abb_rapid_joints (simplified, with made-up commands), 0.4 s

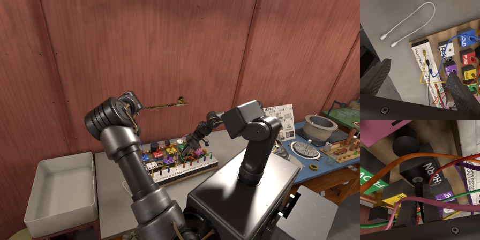R joints 96 56 -117 101 -34 6 78, 571 -309 85, 31 46 -83, -84 54 -1, 11. L joints 128 1 -132 77 -46 51 35, 579 46 299, -7 -16 -98, 66 -75 8, 90. Torso joints 719. Camera -86 460 922, 58 -63 -51, -70 -71 7
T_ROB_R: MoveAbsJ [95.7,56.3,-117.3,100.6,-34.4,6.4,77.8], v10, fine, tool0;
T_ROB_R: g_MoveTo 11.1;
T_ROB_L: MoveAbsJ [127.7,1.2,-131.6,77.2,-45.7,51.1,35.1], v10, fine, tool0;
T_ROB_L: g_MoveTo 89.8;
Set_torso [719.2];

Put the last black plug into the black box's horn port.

T_ROB_R: MoveAbsJ [93.4,55.3,-117.6,98.6,-33.1,6.5,76.8], v30, fine, tool0;
T_ROB_R: g_MoveTo 0.0;
T_ROB_L: MoveAbsJ [127.3,0.6,-132.1,75.9,-45.6,51.9,34.7], v20, fine, tool0;
Set_torso [718.2];
